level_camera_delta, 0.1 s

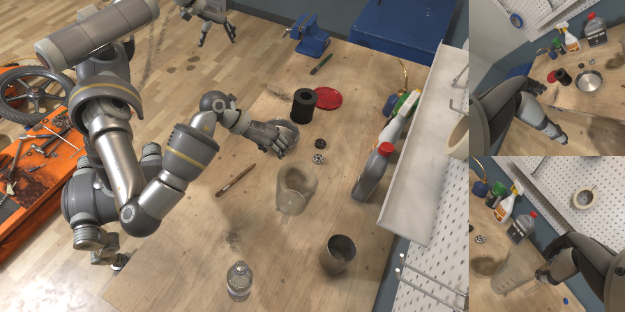R 100 658 514, 30 95 -8, 93 -31 -20, 30, tips 13 20 104, 18 61 105, 3 64 105, -10 63 102, -23 68 92. L -53 557 847, 0 100 0, -97 0 -25, 81, tips 13 10 103, 18 -89 104, 3 -90 105, -11 -90 102, -24 -88 86. Camera 919, 0 80 60, 100 0 0

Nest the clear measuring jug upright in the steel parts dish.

R524537507499509493503t499497500i500501500m500498500r500500500l500497500 L499499500500500500500
